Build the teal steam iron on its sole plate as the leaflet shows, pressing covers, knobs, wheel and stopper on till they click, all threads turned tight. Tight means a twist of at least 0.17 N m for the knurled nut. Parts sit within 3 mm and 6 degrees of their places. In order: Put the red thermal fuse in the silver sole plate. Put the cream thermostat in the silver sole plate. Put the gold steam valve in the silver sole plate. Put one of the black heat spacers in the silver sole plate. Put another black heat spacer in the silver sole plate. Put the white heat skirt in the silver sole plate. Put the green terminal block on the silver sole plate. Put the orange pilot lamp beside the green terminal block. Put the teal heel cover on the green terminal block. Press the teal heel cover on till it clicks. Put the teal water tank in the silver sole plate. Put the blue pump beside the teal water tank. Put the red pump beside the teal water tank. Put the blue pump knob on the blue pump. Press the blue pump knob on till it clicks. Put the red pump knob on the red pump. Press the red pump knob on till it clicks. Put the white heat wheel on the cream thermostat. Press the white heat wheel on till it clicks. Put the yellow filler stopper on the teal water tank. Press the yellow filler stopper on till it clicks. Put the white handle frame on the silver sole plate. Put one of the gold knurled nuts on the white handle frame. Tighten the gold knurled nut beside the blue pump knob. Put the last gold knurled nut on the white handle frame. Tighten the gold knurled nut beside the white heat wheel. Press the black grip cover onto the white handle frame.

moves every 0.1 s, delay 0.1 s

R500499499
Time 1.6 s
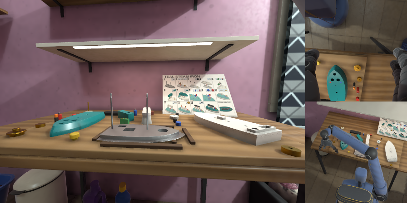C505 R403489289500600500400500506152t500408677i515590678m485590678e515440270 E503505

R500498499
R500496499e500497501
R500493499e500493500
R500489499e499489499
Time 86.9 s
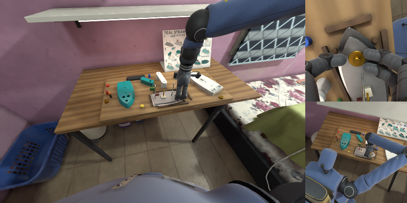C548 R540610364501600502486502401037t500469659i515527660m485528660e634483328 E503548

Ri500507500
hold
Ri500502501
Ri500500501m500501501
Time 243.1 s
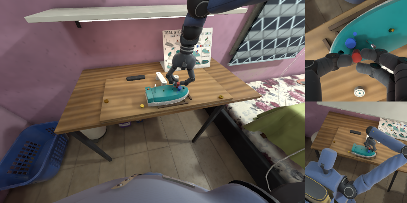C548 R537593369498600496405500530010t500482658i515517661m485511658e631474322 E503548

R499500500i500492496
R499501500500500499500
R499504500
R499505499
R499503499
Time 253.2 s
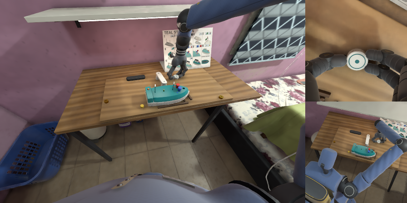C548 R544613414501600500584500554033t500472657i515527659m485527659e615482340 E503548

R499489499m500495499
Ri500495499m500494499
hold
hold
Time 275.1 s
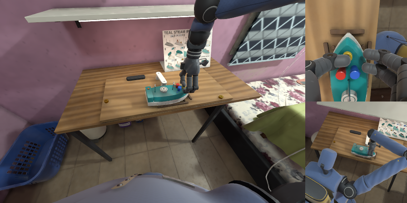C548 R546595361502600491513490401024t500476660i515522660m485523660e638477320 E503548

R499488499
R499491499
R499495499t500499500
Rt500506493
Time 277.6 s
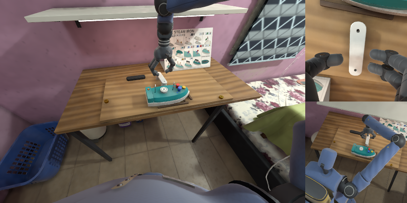C548 R516596400501600499405501469049t500463660i515535661m485535661e604480344 E503548

R499513498
R499519498
R499519499
R499516499
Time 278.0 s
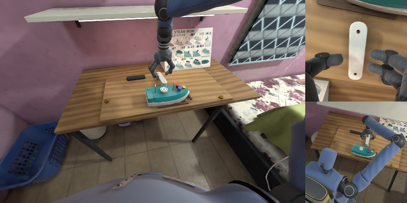C548 R516602400501600499405501469049t500463660i515535661m485535661e605485346 E503548

R499512498
R499506498
hold
hold
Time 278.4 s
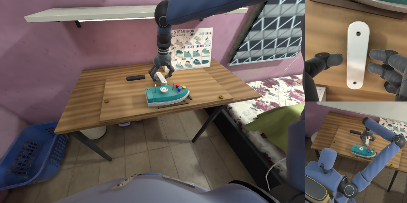C548 R516607400501600499405501469049t500463660i515535661m485535661e605487347 E503548

Rt500505499i500495499m500495499
hold
hold
Rt500506500i500495500m500495500
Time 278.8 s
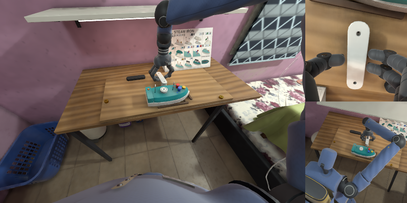C548 R516607400501600499405501469040t500468659i515531660m485531660e605487347 E503548

Ri500495500m500495500
Rt500504500i500495500m500495500
Rt500498500i500499500m500499500
Rt500503498i500497499m500497499
Rt500508496i500494497m500494497
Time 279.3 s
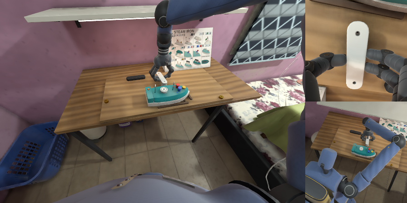C548 R516607400501600499405501469034t500471659i515527660m485527660e605487347 E503548

Rt500512495i500491496m500491496
R499498499t500510495
R499496499t500511495i500490496m500490496
R499492499e500496498
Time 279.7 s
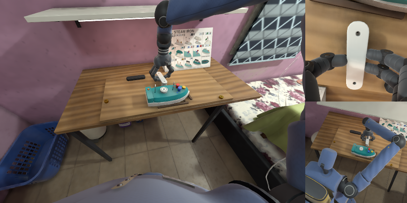C548 R516607400501600499405501469031t500473658i515526659m485526660e605487347 E503548

R499486499t500510496e500493496
R499486499e500494497
Re501498499
R499497500
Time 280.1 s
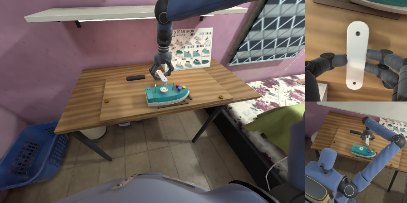C548 R516603400501600500405501469031t500473658i515526659m485526660e605484346 E503548

hold
hold
R499485498
R499470498
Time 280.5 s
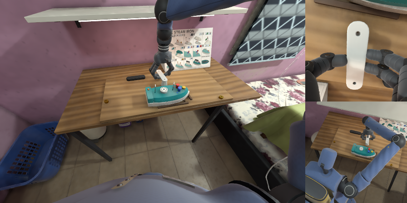C548 R516603400501600499405501469031t500473658i515526659m485526660e605484346 E503548

R499454497501498500500e500477485
R498447492500493500500e499472481
R498451479500480500500e503471478
R499464465500466500500e508474476
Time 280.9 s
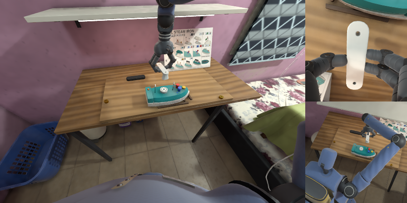C548 R516586399501600500406501465030t500473658i515526659m485526660e605474339 E503548

R500478456500457499500e512478476
R500487453500453499500e512482478
R500491453499452499500e513484479
R500491453499453500500e513486479
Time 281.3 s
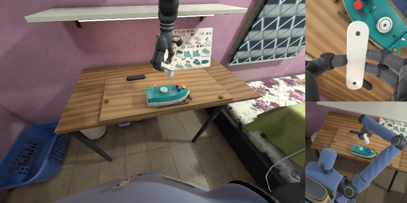C548 R516575382501600501441501419030t500473658i515526659m485526660e609464329 E503548

R500493455499455500500e513488481
R500495459499459500500e511490484
R500500470499470500500
R499505481499482500500
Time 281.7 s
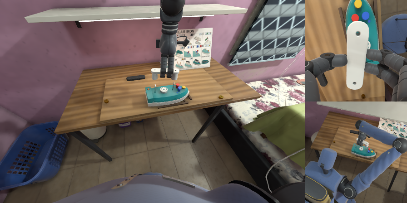C548 R516572363501600501508501400030t500473658i515526659m485526660e615457319 E503548

R499505491499492500500
R499502497500497500500
R499499499
hold
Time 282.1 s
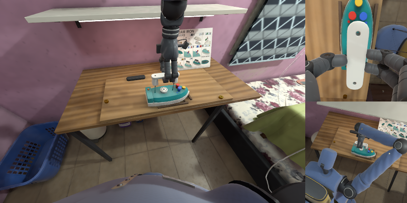C548 R516574359500600501519500402030t500473658i515526659m485526660e615458319 E503548

R499499499
R500503500499501499500
R500506500
R499504500499500499500
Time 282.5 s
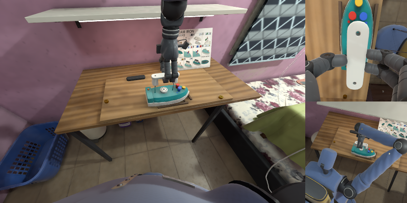C548 R516575359501600500519500402030t500473658i515526659m485526660e615458320 E503548

R499501499
hold
hold
R499500499
R499502499500500501500
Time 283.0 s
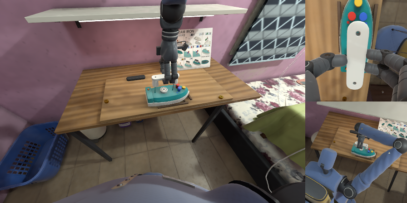C548 R516576360501600499519499402030t500473658i515526659m485526660e614459321 E503548

R499505499
R499506499
hold
hold
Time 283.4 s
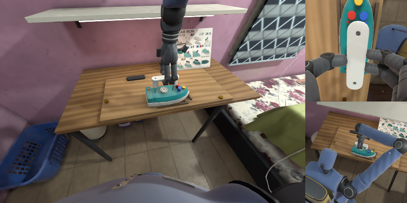C548 R516579359500600499519499402030t500473658i515526659m485526660e615460322 E503548

hold
R499508499
R499518500e499509508
R499523500
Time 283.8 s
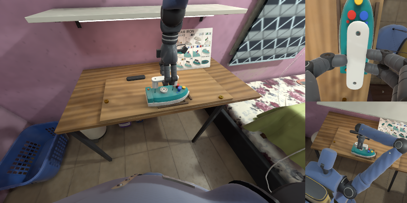C548 R516580360501600499519499402030t500473658i515526659m485526660e615461323 E503548

R499521499
R499516499501500500500
R499511499
R499505498
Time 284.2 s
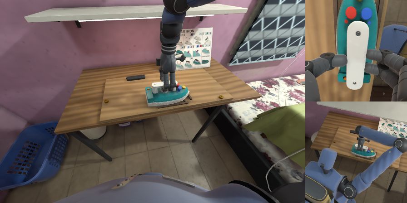C548 R516589360501600499519499402030t500473658i515526659m485526660e614465327 E503548

R499501498
hold
hold
Rt500505498i500495498m500495498
Rt500499500i500499500m500499500
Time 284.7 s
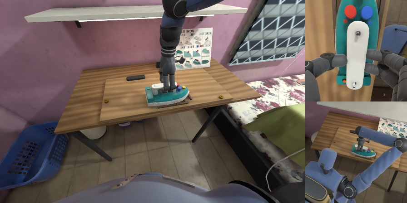C548 R516591359501600500519499402031t500473658i515526659m485526660e614466328 E503548

Rt500499500i500501500m500501500
Rt500498500i500503500m500503500
Rt500497500i500504500m500504500
Rt500495501i500505500m500505500
